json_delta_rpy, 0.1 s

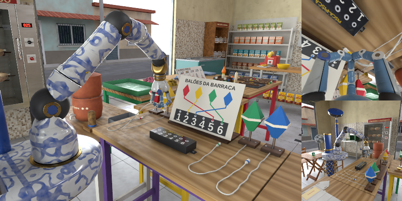R 616 31 946, 13 4 -99, -15 99 2, 2, tips 0 -8 130, 8 3 133, -9 3 133. Base. Camera -177 -659 1278, 69 67 -27, 70 -72 1

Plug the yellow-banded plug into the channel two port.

{"arm": {"position": {"x": -3.9, "y": -6.3, "z": 0.9}, "rotation": {"roll": 3.9, "pitch": 0.9, "yaw": -4.4}, "grip": 0.00}}
